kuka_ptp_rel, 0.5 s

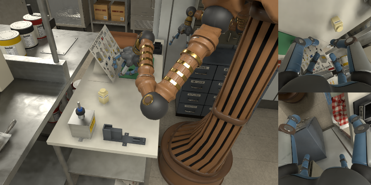R joints -74 -48 78 122 47 -97 58, 459 -488 99, 10 0 -100, 73 -68 7, 195, tips 0 -110 179, 109 0 179, 0 109 179, -109 0 179. L joints 85 58 -109 144 28 -91 -11, 539 299 223, 53 7 -85, -37 92 -16, 60, tips 0 40 179, 39 0 179, 0 -39 179, -39 0 179. Torso joints 446. Base. Camera -80 1126 926, 39 -65 -65, -84 -54 4

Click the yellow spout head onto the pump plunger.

L: PTP_REL {A1 -8.17, A2 -14.52, A3 2.59, A4 -2.99, A5 -2.72, A6 -6.84, A7 15.46}
L: GRIP(59.6)
